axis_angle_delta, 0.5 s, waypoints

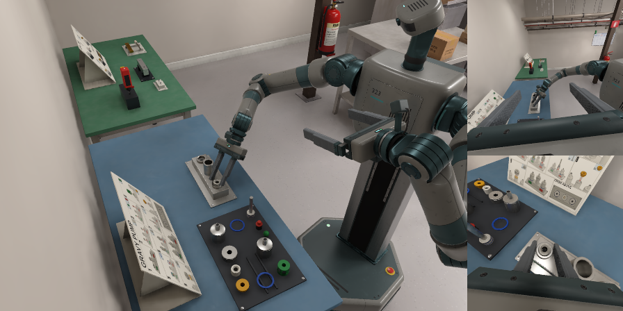R 576 -405 71, 64 12 -76, 20 -98 1, 43. L 547 36 577, -24 -92 -31, -97 22 9, 128. Base. Camera 1185 405 1076, -50 -57 -65, -75 66 -1

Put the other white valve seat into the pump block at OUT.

right position: 0.9 1.5 2.9; rotation: 0.13 -0.16 0.98 3.1
left position: 0.0 0.0 0.0; rotation: -0.66 -0.75 0.04 0.1
base: 0.0 0.0 0.0
